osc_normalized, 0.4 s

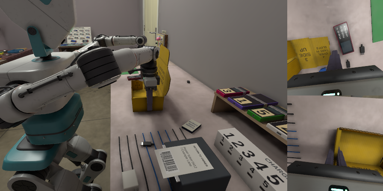R 489 -23 23, 0 0 -100, 1 100 0, 10. L 493 395 27, 0 0 -100, 1 100 0, 0. Camera 405 -637 405, 8 89 -46, 100 -10 -1

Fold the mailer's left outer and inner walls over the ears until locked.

[0.001, 0.002, 0.000, 0.000, 0.000, 0.000, 1.00, 0.001, -0.008, -0.047, 0.000, 0.000, 0.000, 1.00]
